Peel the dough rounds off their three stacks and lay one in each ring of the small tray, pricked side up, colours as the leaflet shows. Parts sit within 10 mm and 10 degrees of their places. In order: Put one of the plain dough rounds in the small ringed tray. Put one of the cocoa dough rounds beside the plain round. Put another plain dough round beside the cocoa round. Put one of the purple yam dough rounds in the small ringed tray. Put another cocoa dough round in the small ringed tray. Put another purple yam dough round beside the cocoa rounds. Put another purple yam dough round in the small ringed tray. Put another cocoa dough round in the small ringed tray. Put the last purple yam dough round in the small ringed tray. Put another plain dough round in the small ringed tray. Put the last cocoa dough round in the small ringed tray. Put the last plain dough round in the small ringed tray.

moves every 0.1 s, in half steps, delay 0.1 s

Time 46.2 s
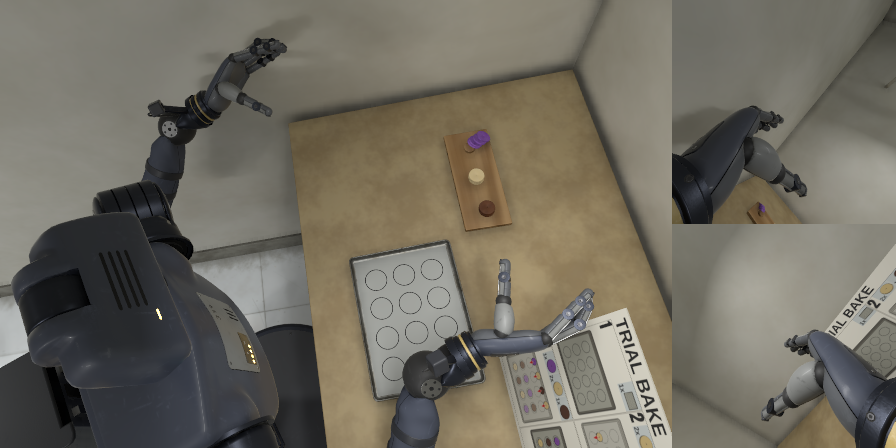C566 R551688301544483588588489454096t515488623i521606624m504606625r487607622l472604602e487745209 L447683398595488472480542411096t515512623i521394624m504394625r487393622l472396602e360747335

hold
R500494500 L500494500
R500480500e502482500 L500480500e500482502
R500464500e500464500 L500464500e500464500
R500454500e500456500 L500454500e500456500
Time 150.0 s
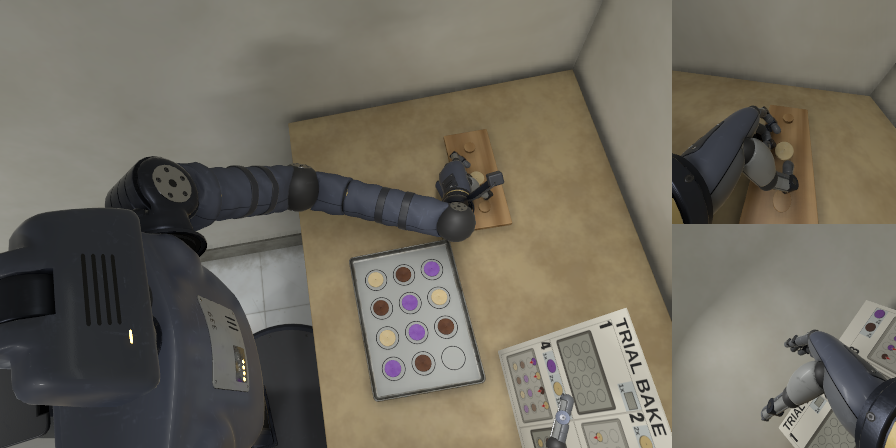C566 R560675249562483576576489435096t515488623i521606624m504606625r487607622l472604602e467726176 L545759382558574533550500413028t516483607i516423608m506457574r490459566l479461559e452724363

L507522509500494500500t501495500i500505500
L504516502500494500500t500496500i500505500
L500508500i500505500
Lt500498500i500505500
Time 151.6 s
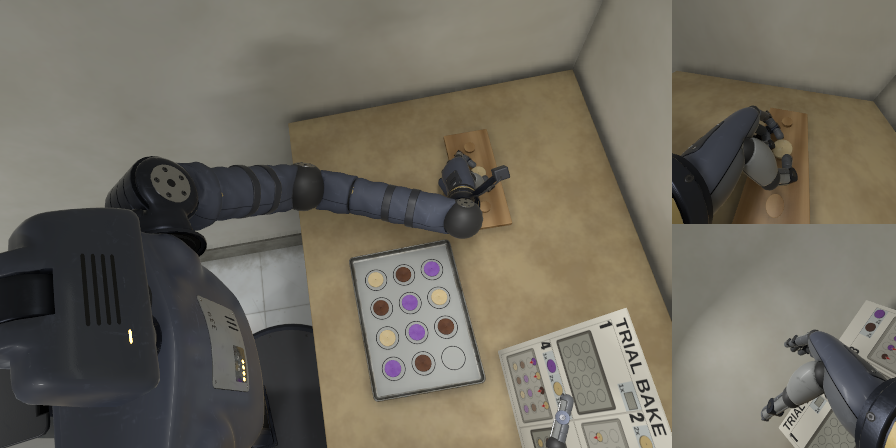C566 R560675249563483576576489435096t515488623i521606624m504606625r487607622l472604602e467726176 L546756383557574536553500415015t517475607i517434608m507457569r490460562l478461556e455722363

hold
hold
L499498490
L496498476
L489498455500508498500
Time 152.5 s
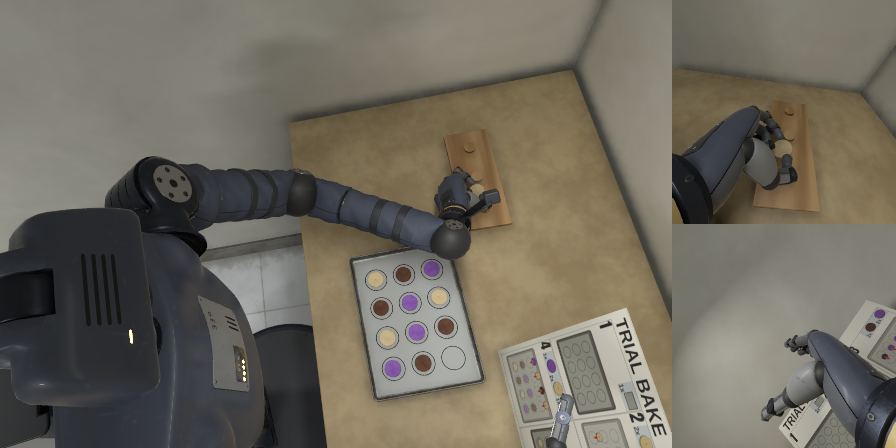C566 R560675249562483576576489435096t515488623i521606624m504606625r487607622l472604602e467725176 L543755367564571529540501408014t517475607i517435608m507457569r490460562l478461556e449727362

L480502414506536496500
L480502412504536498500
L482502412504536500500
L482502412506536502500e488506499
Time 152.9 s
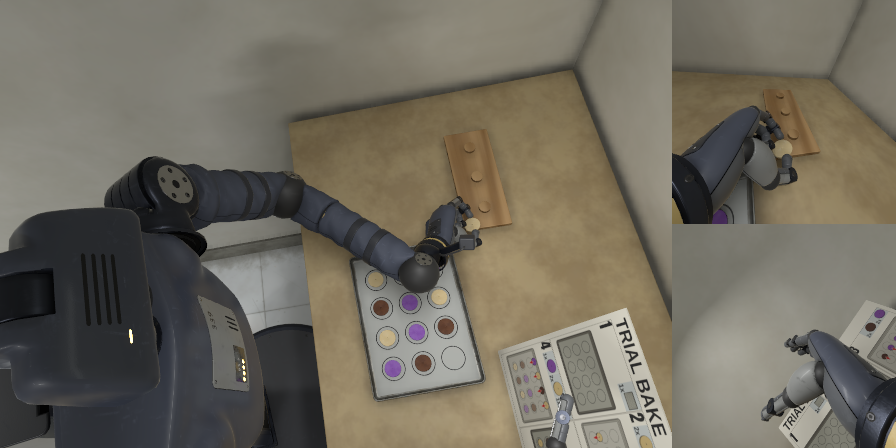C566 R560675249562483576576489435096t515488623i521606624m504606625r487607622l472604602e467726176 L539755347571569513514504401014t517475607i517435608m507457569r490460562l478461556e443730361

L482502412506536502500e494502502
L482504414504536504500e496502498
L480504414503536508500e498504494
L480504414503534510500e503504490
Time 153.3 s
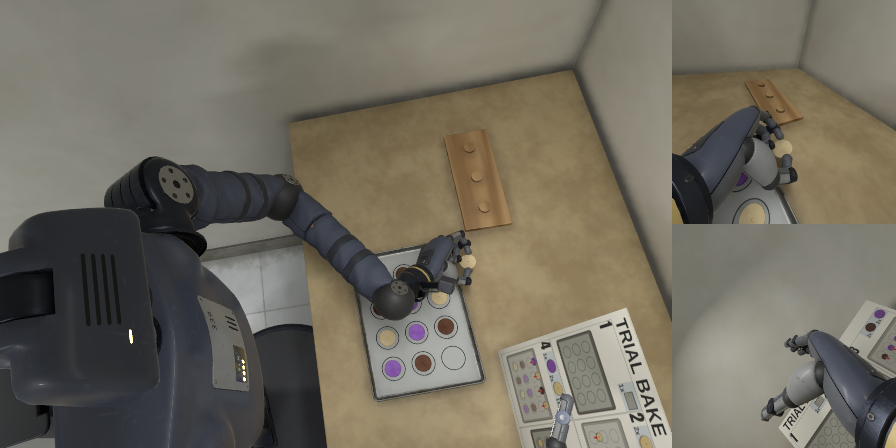C566 R560675249562483576576489435096t515488623i521606624m504606625r487607622l472604602e467726176 L535756329571570499490508401014t517475607i517435608m507457569r490460562l478461556e442730361

L482506416503534510500e507502488
L484506417505534512500e511500487
L484508419505534514500e515500483
L486508423505532514500e515500483
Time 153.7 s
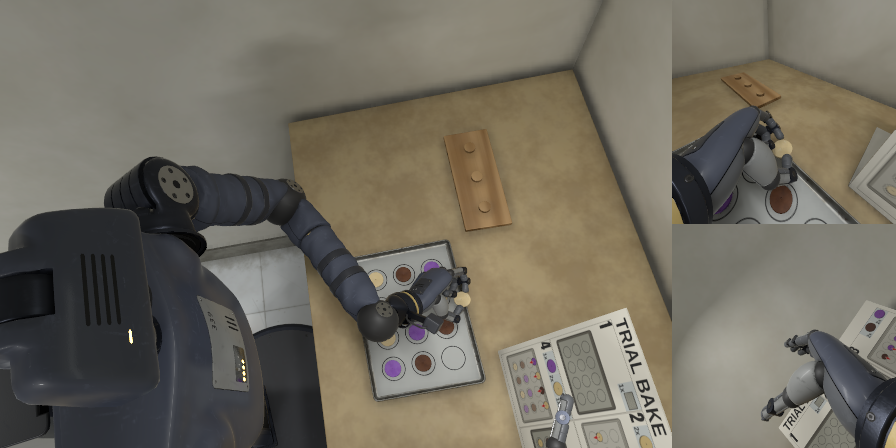C566 R560675249563483576576489435096t515488623i521606624m504606625r487607622l472604602e467726176 L530758308561577482461509408014t517475607i517435608m507457569r490460562l478461556e444731357

L485510429503530514500e515500481
L487514435503522512500e514502477
L488518441501514508500e512504471
L489522453502508504500
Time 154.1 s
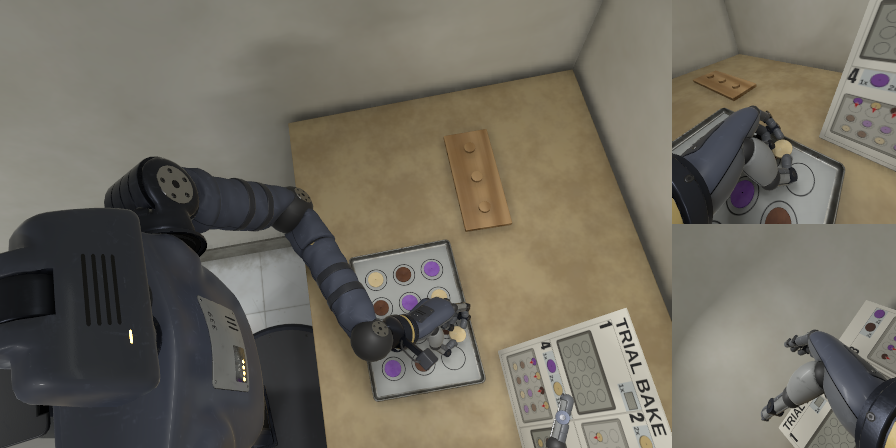C566 R560675249563483576576489435096t515488623i521606624m504606625r487607622l472604602e467726176 L527761292549583474443507418014t517475607i517435608m507457569r490460562l478461556e448731352

L493524465
L494522479
L497516492
L500508498
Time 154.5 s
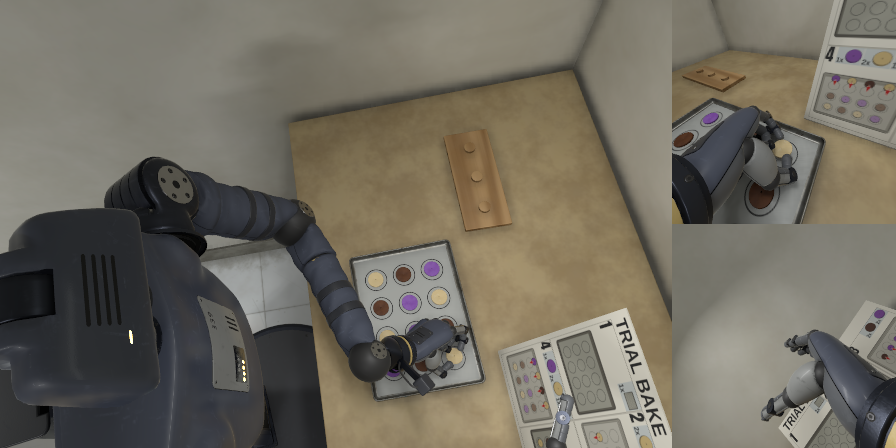C566 R560675249563483576576489435096t515488623i521606624m504606625r487607622l472604602e467726176 L525766285547584473441507419014t517475607i517435608m507457569r490460562l478461556e447733347

hold
hold
hold
Li500501500
Lt501500500i500501500
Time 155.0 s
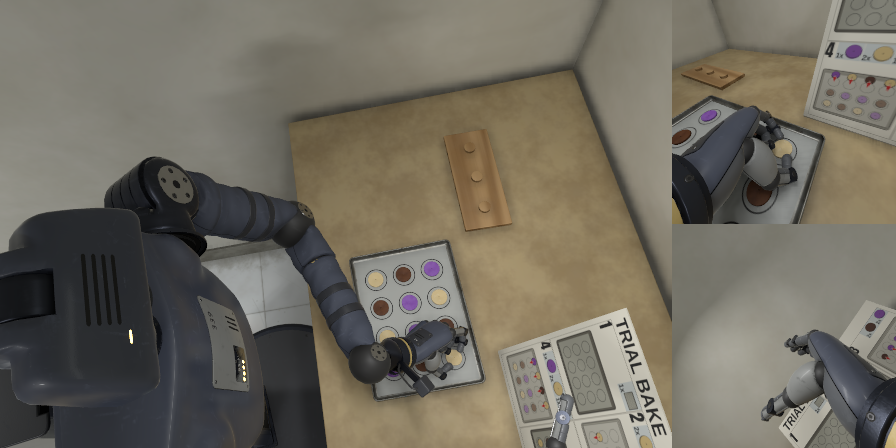C566 R560675249563483576576489435096t515488623i521606624m504606625r487607622l472604602e467726176 L526766285547584473441507419014t517475607i517435608m507457569r490460562l478461556e447733347

Lt500502500i500498500
Lt500504500i500497499
Lt499506500i499492500m500500501r500500501l500500501
Lt498508500i498489500m500500503r500500502l500500502
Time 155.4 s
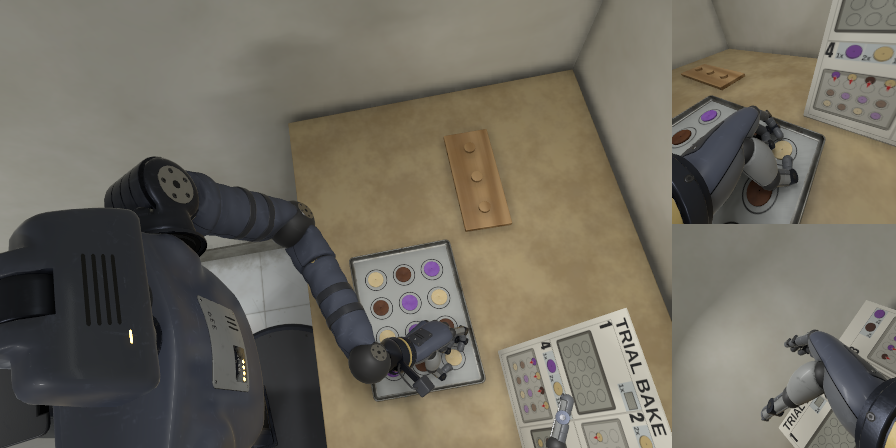C566 R560675249563483576576489435096t515488623i521606624m504606625r487607622l472604602e467726176 L526766285547584473441507419020t517479607i517431607m507457570r490460562l478461556e447733347

Lt499505500m500500504
Lr500500502l500500502
Li500499500r500500502
Ll501500501
L498494500m500500501
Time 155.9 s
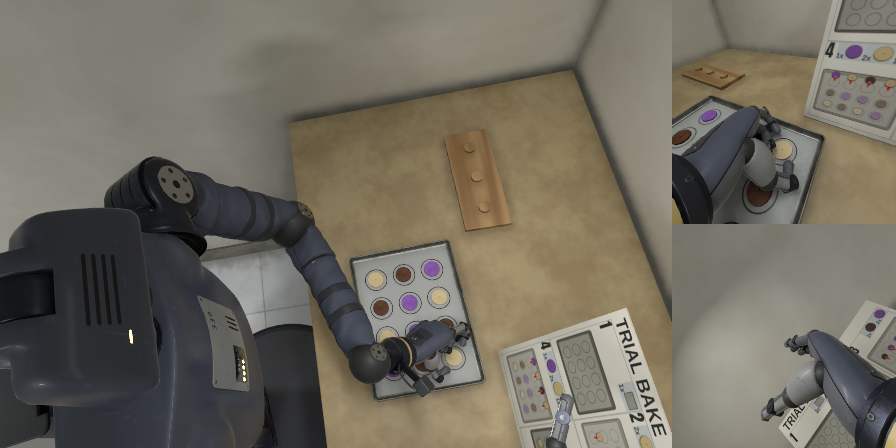C566 R560675249563483576576489435096t515488623i521606624m504606625r487607622l472604602e467726176 L526766285547584473441507419029t516484607i516422608m506457573r490460566l478461559e447733347

L498484502
L495468508
L493448516e507490519
L486436529e504488530
